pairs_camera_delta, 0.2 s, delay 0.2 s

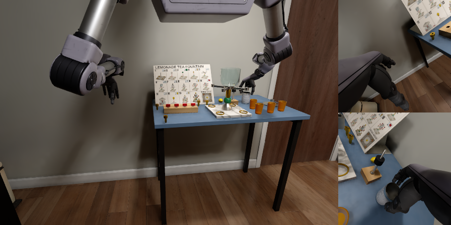R 544 -142 1217, 2 94 33, -60 -26 76, 60, tips 15 10 124, 24 84 125, 5 84 125, -11 40 66, -27 37 60. L -292 -71 924, 1 94 33, 14 33 -93, 96, tips 15 12 123, 26 -105 124, 5 -106 125, -16 -106 122, -40 -102 103. Base. Camera 361, -1 -94 -33

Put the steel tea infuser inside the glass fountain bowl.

R: position x=+0 y=+0 z=+0 grip=-13 thumb thumb_x=+0 thumb_y=+6 thumb_z=+0 index index_x=+0 index_y=-8 index_z=+0 middle middle_x=+0 middle_y=-8 middle_z=+0 ring ring_x=+0 ring_y=+0 ring_z=+1 little little_x=+0 little_y=+0 little_z=+0 | L: position x=+0 y=+0 z=+0 | base forward=+0 left=+0 turn_left=+0.0
